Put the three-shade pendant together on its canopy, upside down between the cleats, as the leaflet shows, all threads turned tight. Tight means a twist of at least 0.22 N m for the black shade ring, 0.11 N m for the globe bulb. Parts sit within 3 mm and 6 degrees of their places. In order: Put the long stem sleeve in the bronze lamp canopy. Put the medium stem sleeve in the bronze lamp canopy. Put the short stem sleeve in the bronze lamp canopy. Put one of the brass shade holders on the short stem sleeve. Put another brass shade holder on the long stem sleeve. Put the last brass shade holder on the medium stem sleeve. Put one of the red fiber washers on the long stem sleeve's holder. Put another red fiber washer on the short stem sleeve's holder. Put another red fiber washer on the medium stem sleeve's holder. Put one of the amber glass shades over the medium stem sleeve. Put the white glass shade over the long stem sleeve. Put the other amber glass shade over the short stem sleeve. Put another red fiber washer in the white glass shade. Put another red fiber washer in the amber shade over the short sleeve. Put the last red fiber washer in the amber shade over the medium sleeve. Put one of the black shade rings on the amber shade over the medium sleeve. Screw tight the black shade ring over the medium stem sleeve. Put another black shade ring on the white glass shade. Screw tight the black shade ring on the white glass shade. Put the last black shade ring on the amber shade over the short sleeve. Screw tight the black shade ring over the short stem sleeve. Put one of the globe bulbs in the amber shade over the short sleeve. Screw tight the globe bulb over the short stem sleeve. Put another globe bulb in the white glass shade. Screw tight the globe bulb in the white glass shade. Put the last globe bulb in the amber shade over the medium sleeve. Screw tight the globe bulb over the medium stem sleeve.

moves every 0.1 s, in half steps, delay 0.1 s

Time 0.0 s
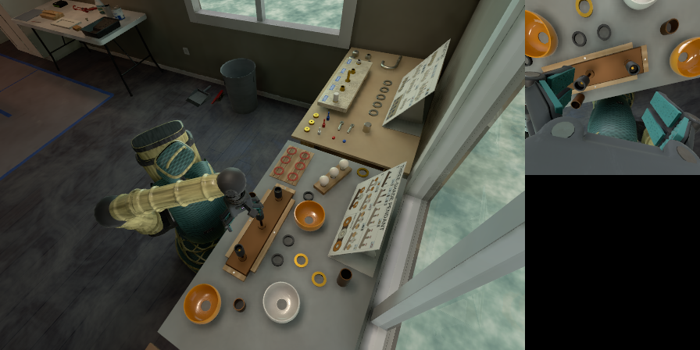C552 R462712362500600500412500452112e347691364

hold
R500498500
R500494500e500494500
R500486500e500486500
R500480500e500478500
R500474500e500472500
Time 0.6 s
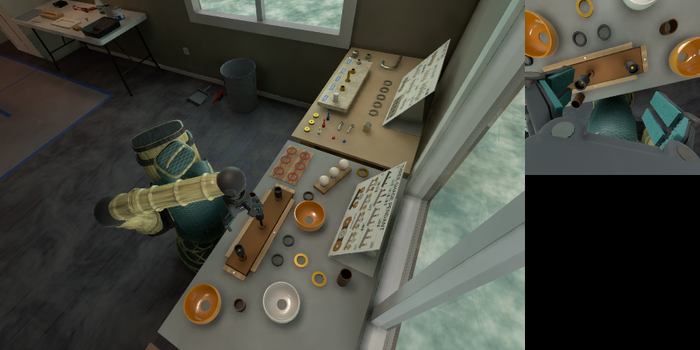C552 R462711362500600500412500452112e347690364

R500468500e500466500
R500460500e500460500
R500456502e500458500
R500450502e502458502
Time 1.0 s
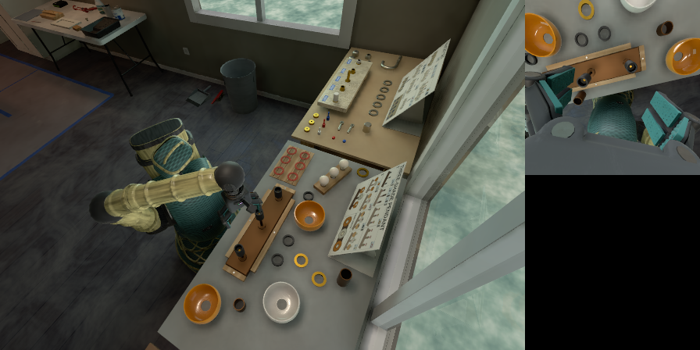C552 R462704361500600500412500452112e347683364

R500448500e504458504
R502454500e502458502
R502458500e502458500
R500460500e500458500
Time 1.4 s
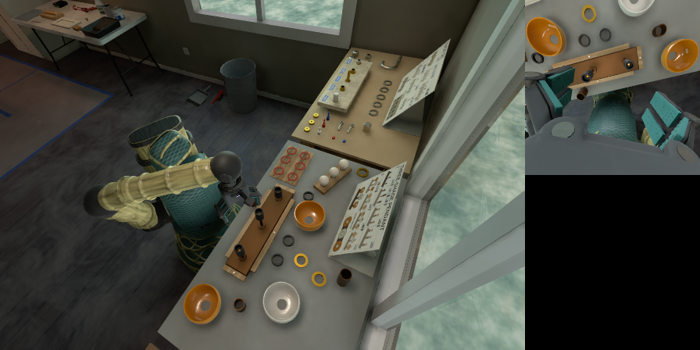C552 R462693362500600500412500452112e348673365

R500458500e500458500
R500458500e500458500
R500458500e500458500
R500460502e500458500
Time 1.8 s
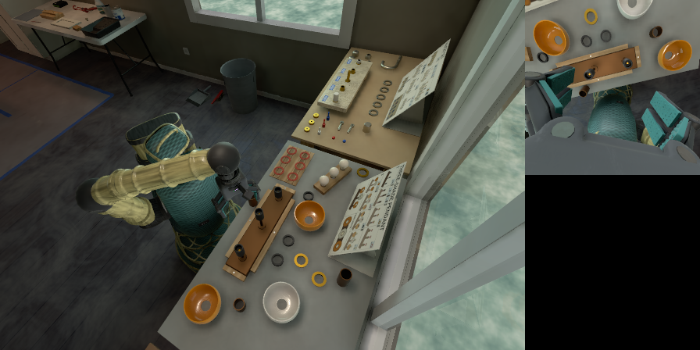C552 R462684361500600500412500452112e348664365

R500458502e500458500
R500458500e500458498
R500460500e500458498
R500458500e500458500
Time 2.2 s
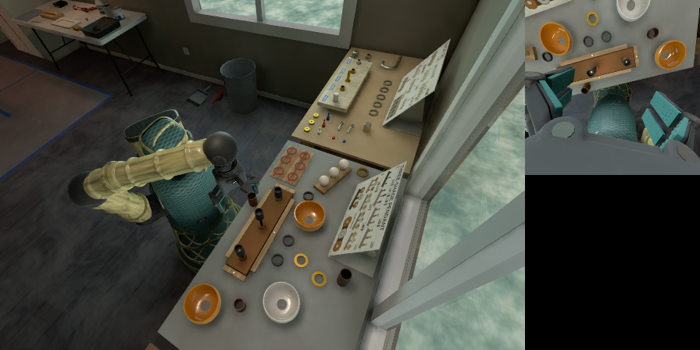C552 R462675362500600500412500452112e348655365

R500458500e500458500
R500458500e500458500
R500460500e500458500
R502456500e502458500
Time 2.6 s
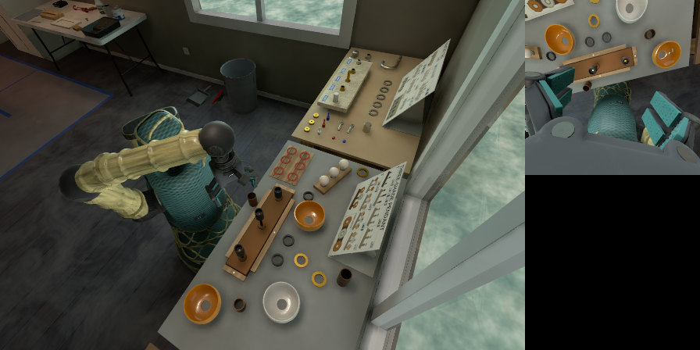C552 R461666362500600500412500452112e348646365

R502458502e500458500
R500458500e500458500
R500460500e498458500
R500456500e500458500
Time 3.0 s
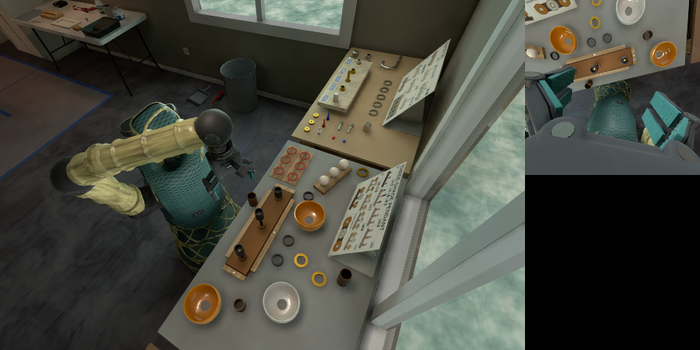C552 R462657362500600500412500452112e348637365

R500458502e500458500
R500460502e500458500
R500458500e500458500
R500456500e500458500
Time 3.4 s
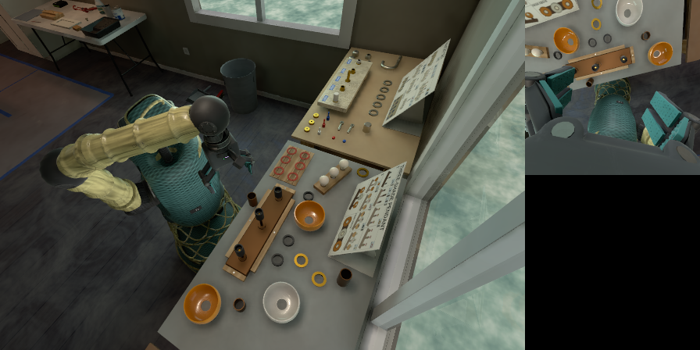C552 R462648362500600500412500452112e348628365

R500460500e500458500
R500460500e500458500
R500458500e500458500
R500458500e500458500
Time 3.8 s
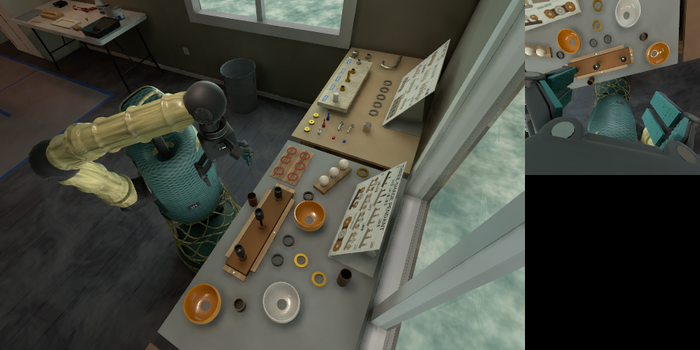C552 R462639362500600500412500452112e348619365

R500458500e500458500
R500458500e500458500
R500456502e500458500
R500458502e500458500
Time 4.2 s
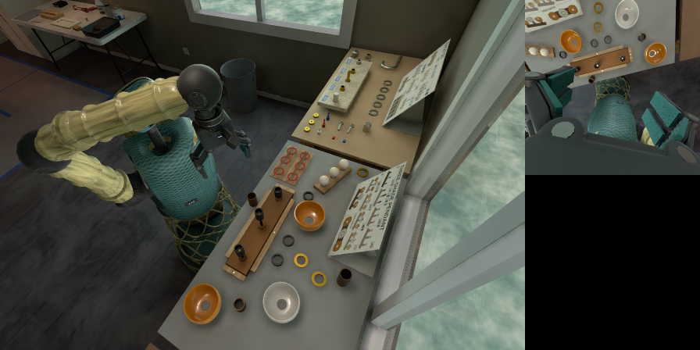C552 R462630361500600500412500452112e348610365

R502460500e500458500
R502460500e500458500
R500458500e500458500
R500460500e498460498
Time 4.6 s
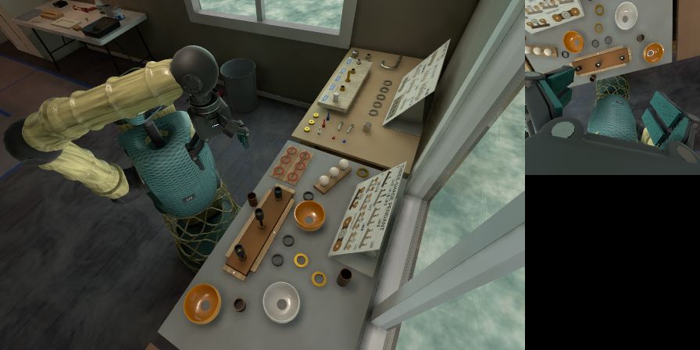C552 R462621362500600500412500452112e348601365

R500466500e498460496
R500474500e496464496
R500480500e498474498
R500486500e500486500
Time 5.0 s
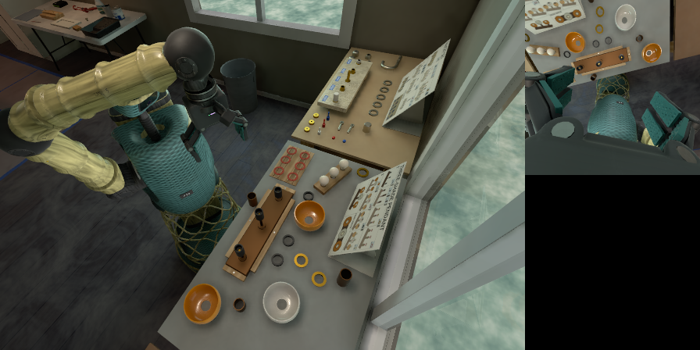C552 R462614362500600500413500452112e347593364

hold
hold
hold
B500500496
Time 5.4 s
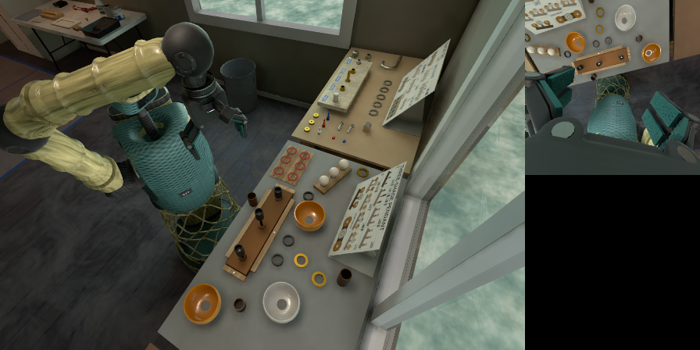C552 R462613361500600500412500452112e347591364

R500498502 B500500486
B500500475
R496498500 B500500463
B500500453
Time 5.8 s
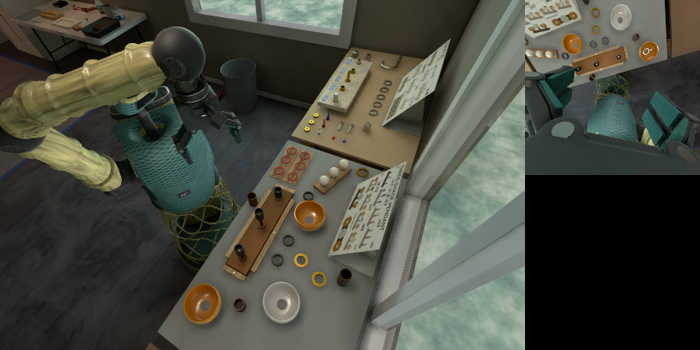C552 R457612357500600500410500456112e344591365

R498498498 B500500444
B500500436
R498500500 B500500429
B500500424
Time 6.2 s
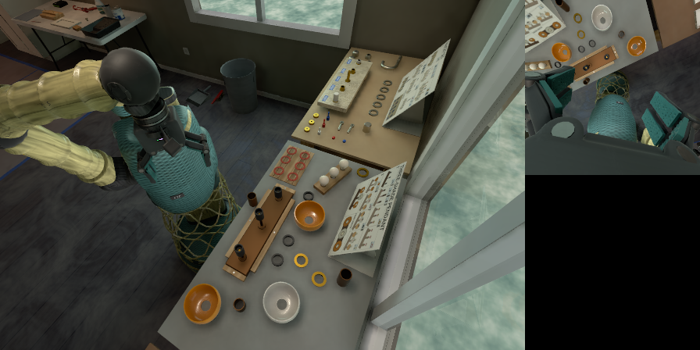C552 R438612342500600500404500473112e329591369

B500500422
B500500421
B500500421
B500500422
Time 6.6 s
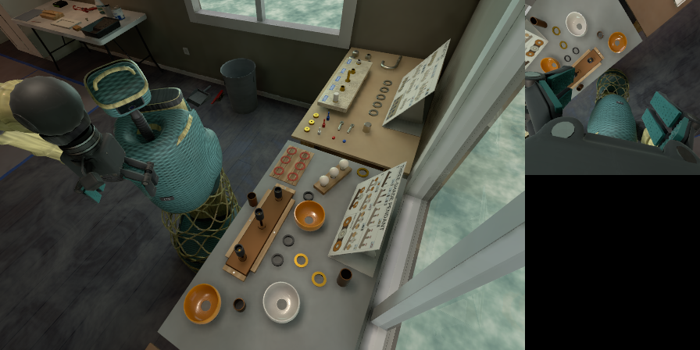C552 R409612328500600500400500495112e310591380

B500500427
B500500433
B500500440
B500500449
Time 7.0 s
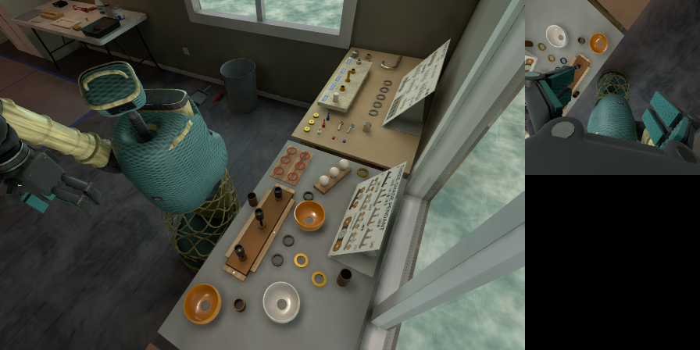C552 R381612322500600500401500517112e295591393

B500500459
B500500469
R504500500 B500500480
B499500492
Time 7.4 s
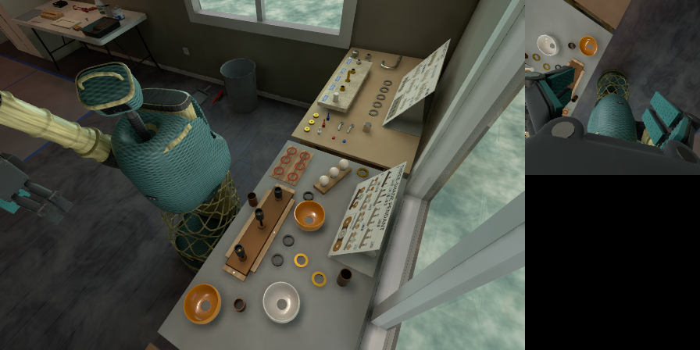C552 R366612321500600500404500528112e288591403

R504500498 B493500499
B482500501
R503496506 B469500501
B457500501
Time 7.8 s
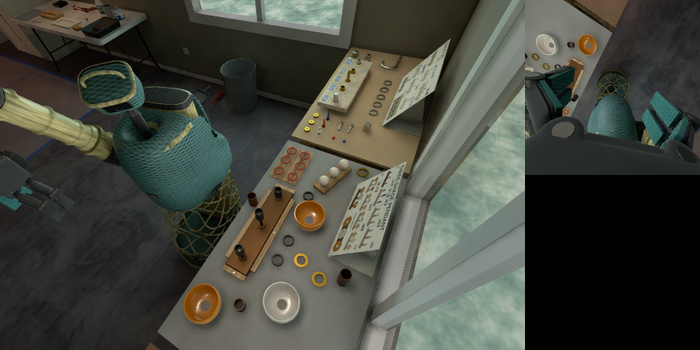C552 R367613325500600501404500529112e288591407

B449500501
B442500501
B437500501
B436500500
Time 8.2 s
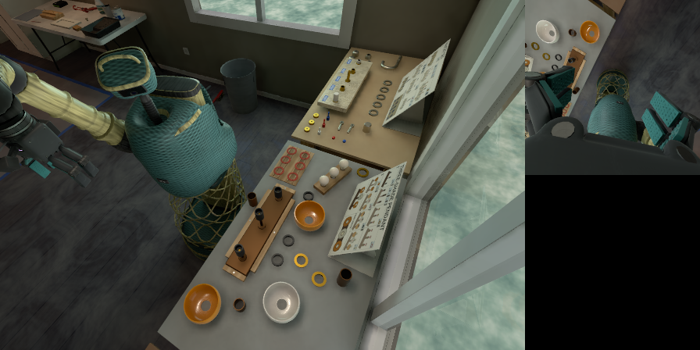C552 R374612347500600501404500528112e294591428

B438500500
B443500500
B451500501
B462500501
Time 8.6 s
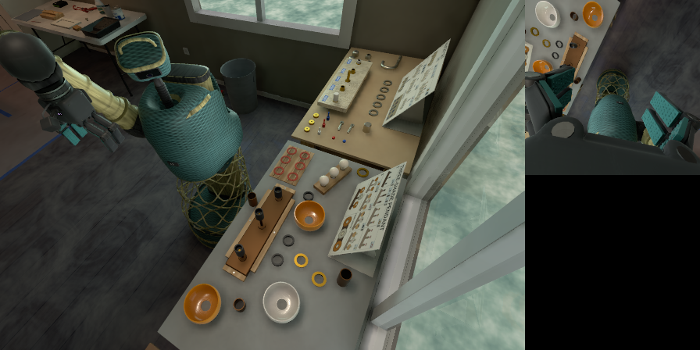C552 R381612372500600500404500528112e302591453

B474500500
B487500500
B496500503
B500500509
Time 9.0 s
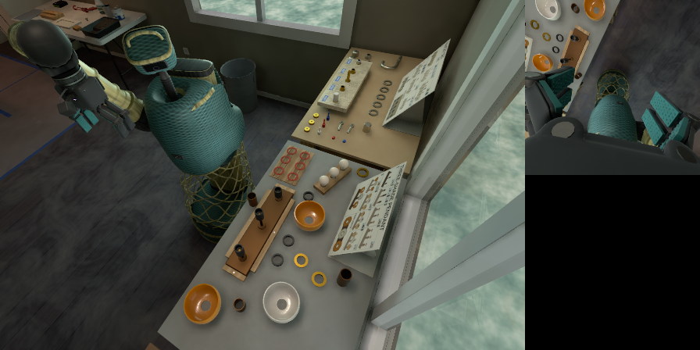C552 R384612381500600500404500528112e305591464

B501500517
B501500525
R504500500 B501500533
B501500541
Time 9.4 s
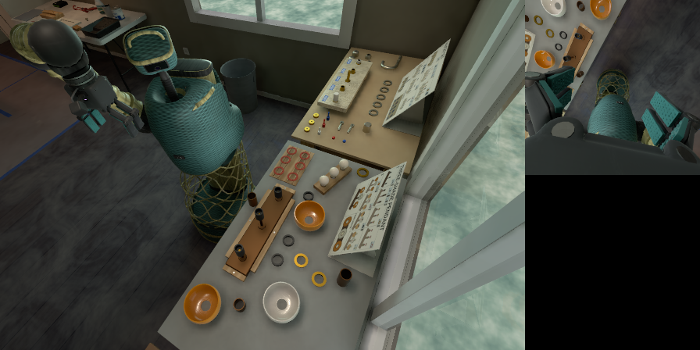C552 R392612381500600500403500522112e308591460

B500500548
B500500555
R504500502 B500500561
B500500565
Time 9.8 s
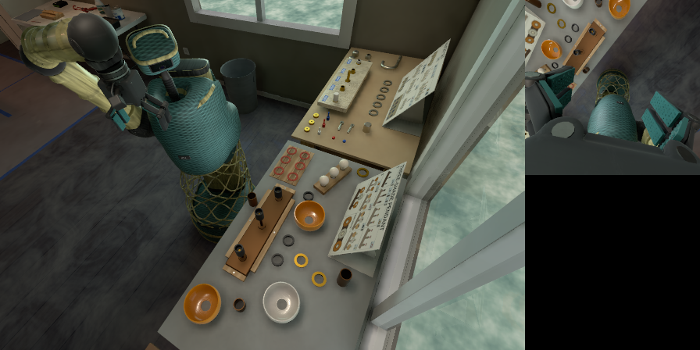C552 R412612384500600500400500508112e316591450

R502500500 B500500570
B500500575
B500500579
B500500581
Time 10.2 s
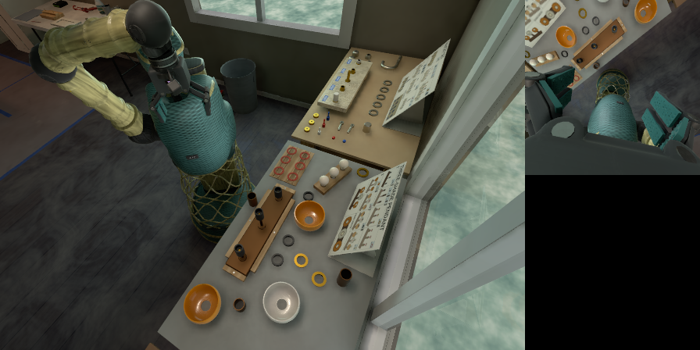C552 R439612393500600500401500486112e331591438

B500500583
B500500584
B500500584
B500500584
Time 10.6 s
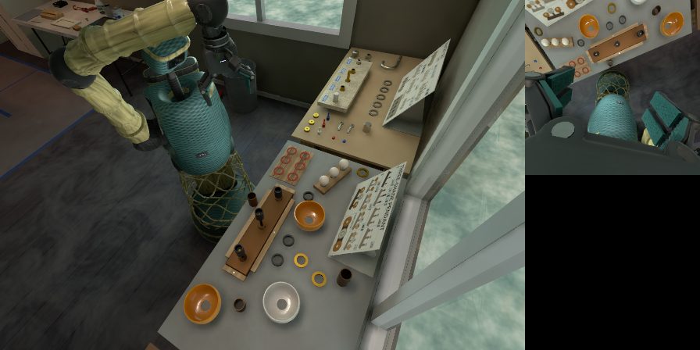C552 R468612411500600500407500462112e352591428

B500500583
B500500581
B500500578
B500500575
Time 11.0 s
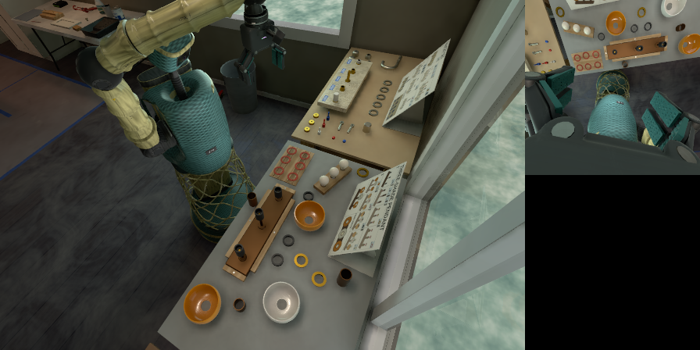C552 R491612435500600500420500441112e374591423

B500500570
B500500566
B500500560
B500500554
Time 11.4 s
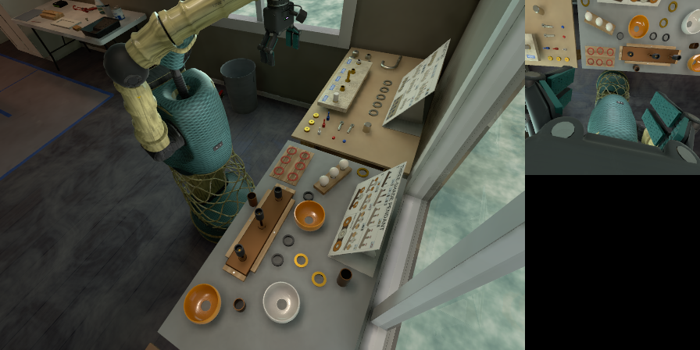C552 R505612459500600500433500425112e394591424

B500500548
B500500542
B500500534
R498500498 B500500526
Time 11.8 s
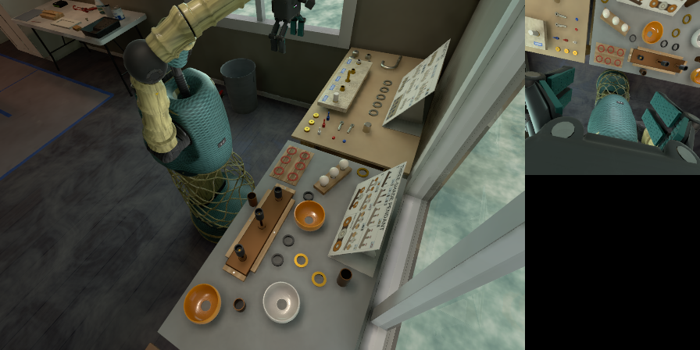C552 R512612477500600500444500417112e407591426

B500500518
B500500510
R500500498
hold
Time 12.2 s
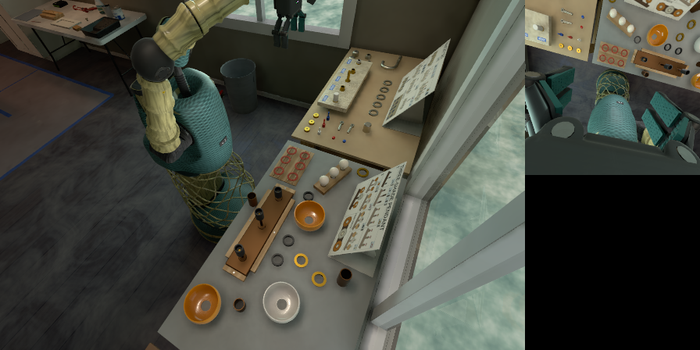C552 R513612482500600500448500414112e412591428

hold
hold
hold
R500498500
R500494500e500494500
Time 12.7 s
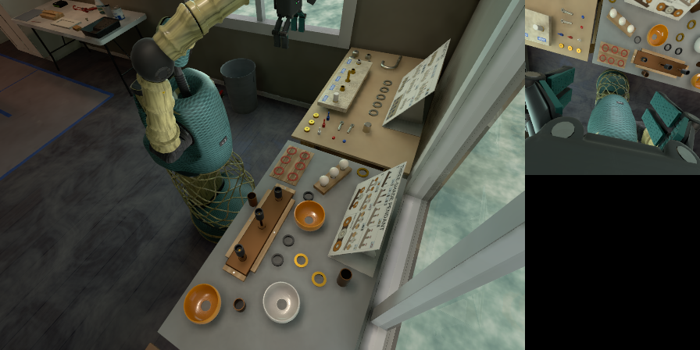C552 R513612482500600500448500415112e412591428

R500486500e500484500
R500476502e500476500
R500470502e500468500
R500462500e500462500
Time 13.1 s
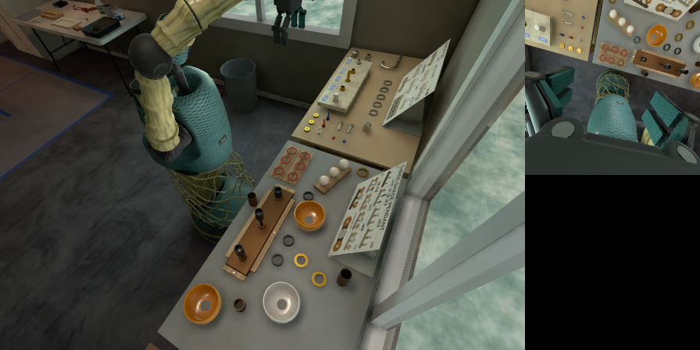C552 R513608482500600500448500415112e412588428

R500456500e500458500
R500448500e500456504
R500448502e502456504
R500452502e500456502
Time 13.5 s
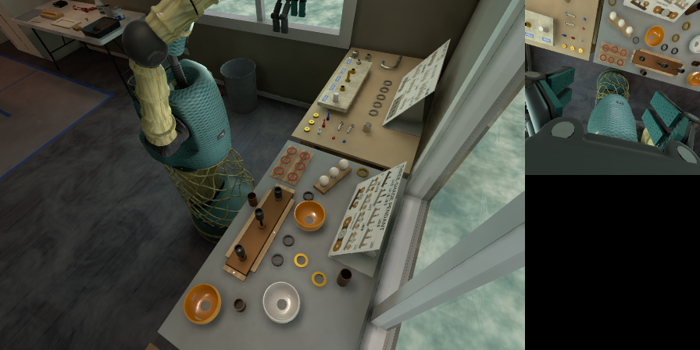C552 R513598482500600500448500415112e413579428

R500458500e500456500
R500456500e500456500
R500454500e500456500
R500456502e500456500
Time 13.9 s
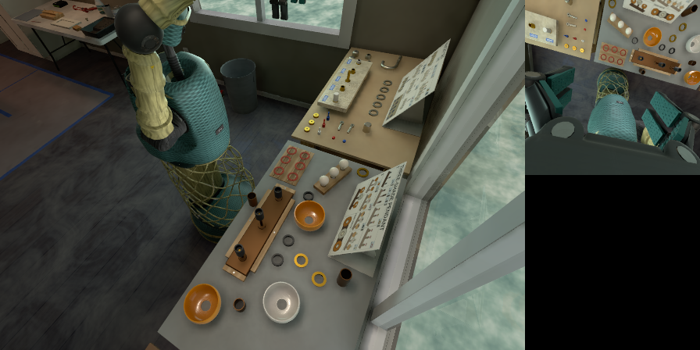C552 R513588482500600500448500415112e413570428

R500460502e500456500
R500458500e500458500
R500458500e500460500
R500460500e500460500
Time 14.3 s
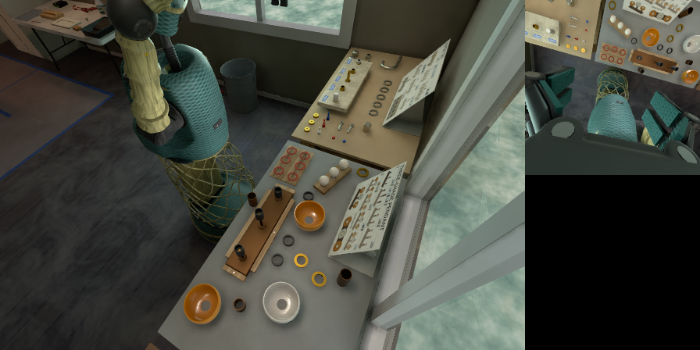C552 R513579482500600500448500415112e413561428

R500462502e500460500
R500460502e500460500
R500460500e500460500
R500458500e500460500
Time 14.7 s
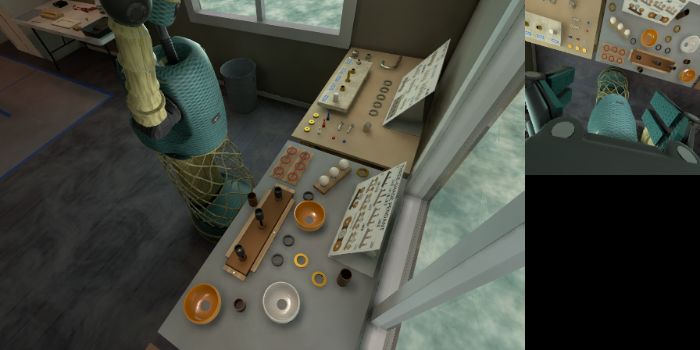C552 R513571482500600500448500415112e413552428

R500458500e500460500
R500460500e500460500
R500462500e500460498
R500460502e500460500
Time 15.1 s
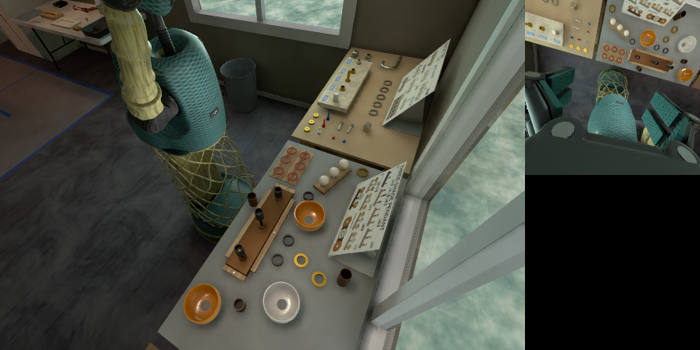C552 R513562482500600500448500415112e413543428

R500460502e500458500
R500458500e500458500
R500458500e500458500
R500458500e500458500
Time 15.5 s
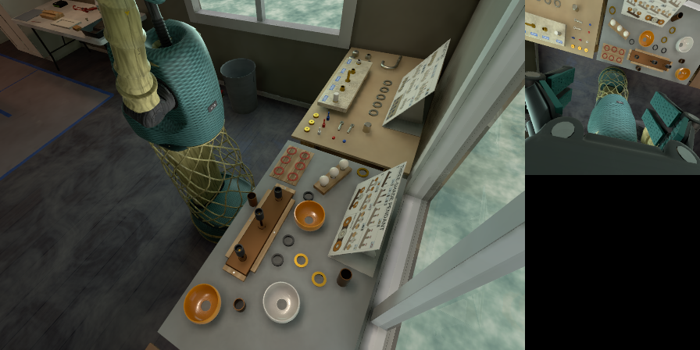C552 R513553482500600500448500415112e413534428

R500460500e500458500
R500460502e500458500
R500458502e500458500
R500456500e500458500
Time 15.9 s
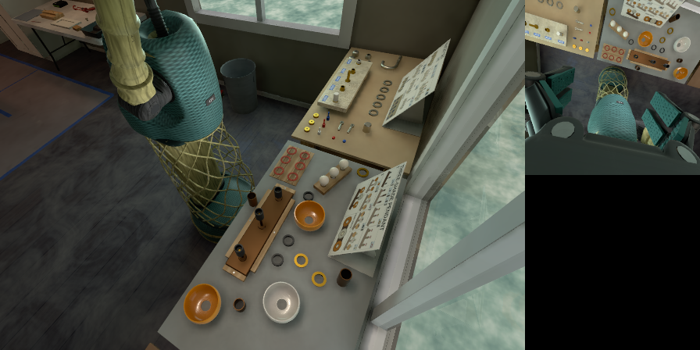C552 R513544482500600500448500415112e413525428

R500458500e500458500
R500462500e500458498
R500470502e499458494
R500478500e498470496
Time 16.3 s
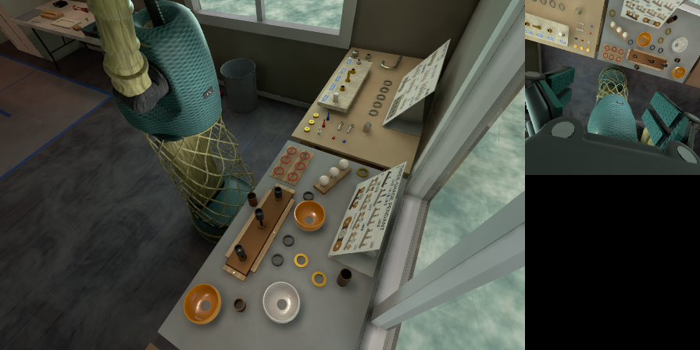C552 R513536482500600500448500415112e413516428

R500486500e500484498
hold
R500498500
hold
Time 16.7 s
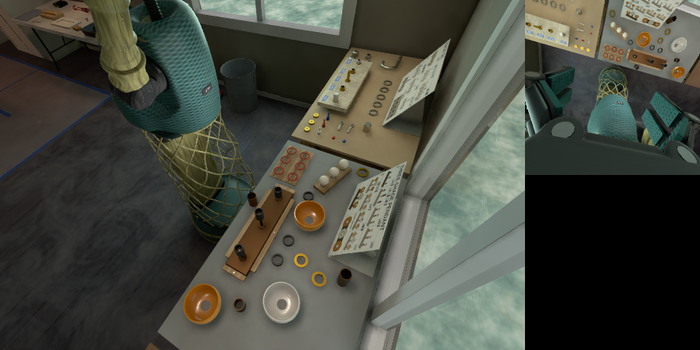C552 R513534482500600500448500415112e412512427

hold
B502500501
B510500501
B522500500
B530500499
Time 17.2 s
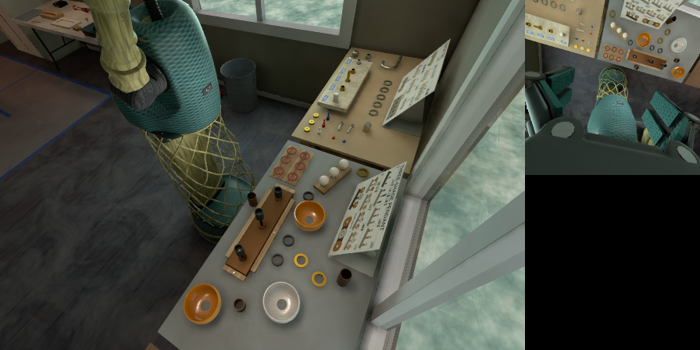C552 R514533482500600500448500414112e414512427

B529500500
B518500500
B506500507
B501500521
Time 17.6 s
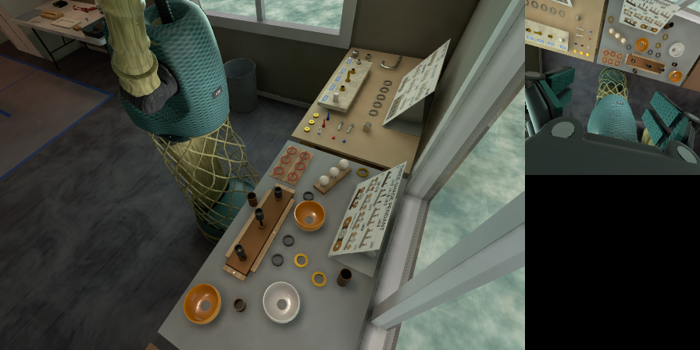C552 R526535474499600501448500415112e423512421

R482492516 B500500534
B500500536
B500500526
hold
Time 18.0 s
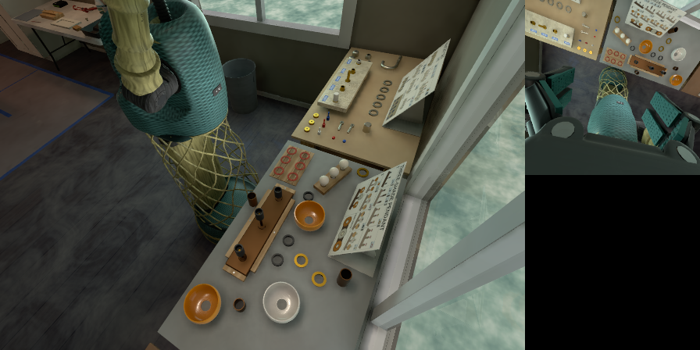C552 R525533487500600500455500411112e430512424

hold
hold
hold
hold
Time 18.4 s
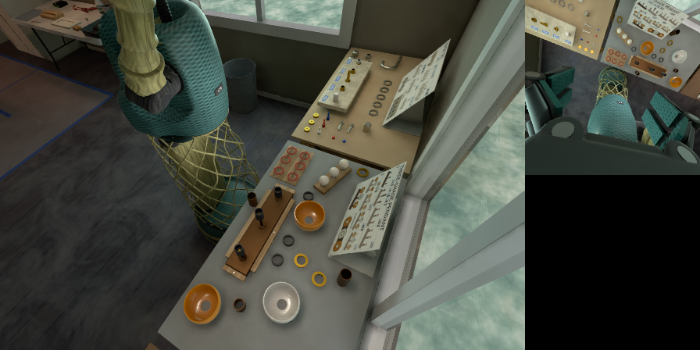C552 R525533489500600500457500410112e432512425

hold
hold
hold
hold
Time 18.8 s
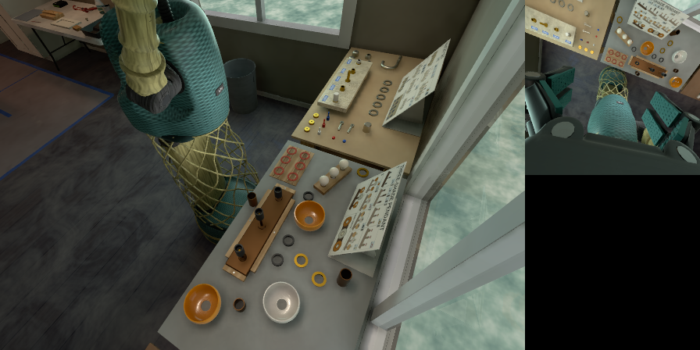C552 R527534489500600500457500410112e432512425

hold
R506502499
R509504493500502500500
R516510483502504500500
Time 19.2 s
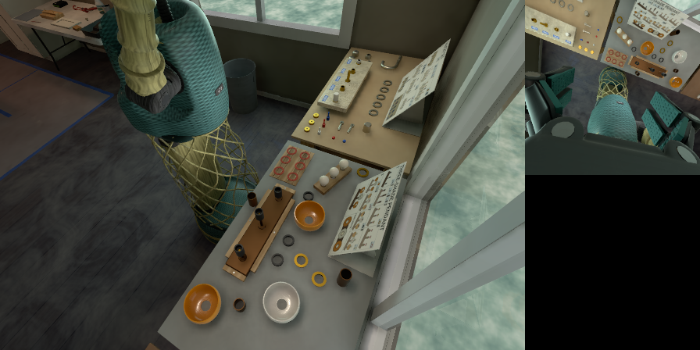C552 R527534489500600500457500410112e432512425

R531518467504508498500
R551528451506512499500
R565540434508514499500
R574552419510518497500e531528451
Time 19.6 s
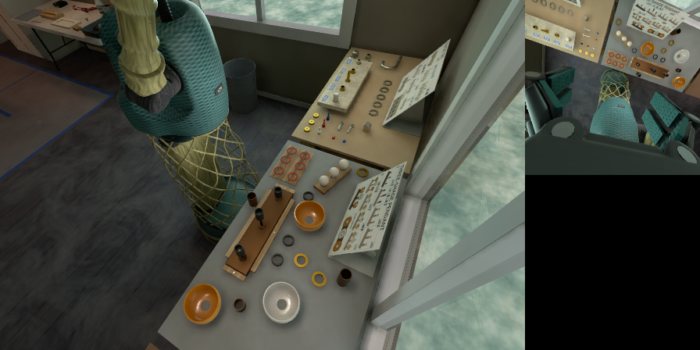C552 R533537483500600503452503412112e435514421

R584564404510522497500e534534443
R589578390508524497500e536536443
R595594377508526497500e536542439
R596610365508528497500e537550433
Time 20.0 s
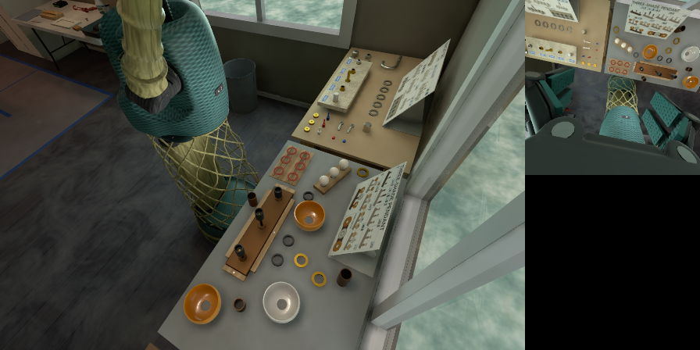C552 R551551463502600510439509421112e442521411

R593624353508530497500e537554431
R588642342506532499500e537558429
R577656333504534498500e535564427
R565670330502534500500e531570427
